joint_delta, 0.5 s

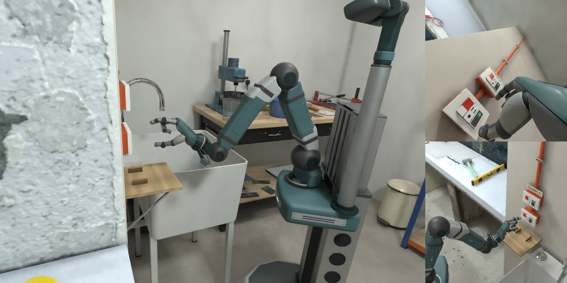R joints -20 18 130 -86 0, 603 214 158, 93 34 -17, 16 6 99, 43, tips 15 8 124, 15 87 125, 7 44 74. Torso joints 492. Base. Camera 290 1027 437, 14 -93 -33, -98 -16 6

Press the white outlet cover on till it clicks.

R510369577653502499t500500500i500499500m500500500 B500500500
